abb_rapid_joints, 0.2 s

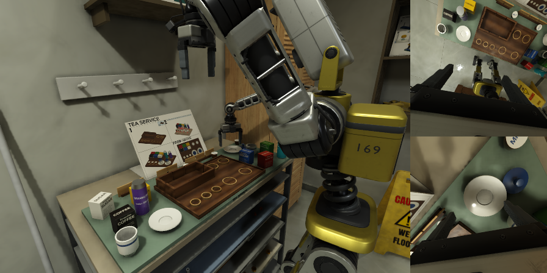R joints 99 39 -123 66 -71 68 -120, 549 -313 77, 0 0 -100, -62 -78 0, 110. L joints 160 32 -123 85 144 -107 43, 357 190 488, 0 0 -100, 0 -100 0, 110. Torso joints 453. Base. Camera -40 684 501, 58 -75 -31, -80 -60 -4
T_ROB_R: MoveAbsJ [99.3,39.0,-123.1,66.4,-71.3,68.3,-120.0], vmax, fine, tool0;
T_ROB_R: g_MoveTo 110.0;
T_ROB_L: MoveAbsJ [159.5,32.2,-123.4,85.0,143.6,-107.0,43.4], vmax, fine, tool0;
T_ROB_L: g_MoveTo 110.0;
Set_torso [453.0];
Set_base [0.0,0.0,0.0];

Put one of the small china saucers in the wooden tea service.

T_ROB_R: MoveAbsJ [100.9,41.3,-124.5,71.3,-72.3,67.2,-106.2], vmax, fine, tool0;
